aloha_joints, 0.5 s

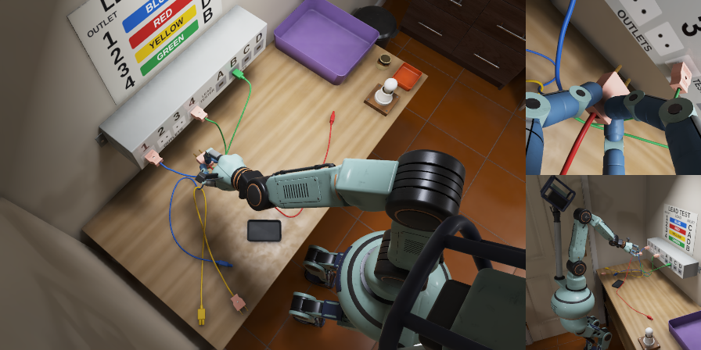R joints 2 2 131 52 -23 32, 508 -93 1052, 75 -33 -57, -18 -93 31, 10, tips 0 -19 147, 1 0 138, -16 10 146. Torso joints 242. Base. Camera 267 280 1978, 9 -38 -92, -94 -33 4
[0.028, 0.033, 2.280, 0.907, -0.405, 0.558, 0.07, 0.000, -0.019, 0.147, 0.001, 0.000, 0.138, -0.016, 0.010, 0.146, 0.242, 0.000, 0.000, 0.000]

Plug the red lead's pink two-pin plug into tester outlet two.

[0.058, 0.161, 2.092, 0.813, -0.323, 0.568, 0.00, 0.001, -0.005, 0.139, 0.001, 0.000, 0.138, -0.004, -0.009, 0.136, 0.242, 0.000, 0.000, 0.000]
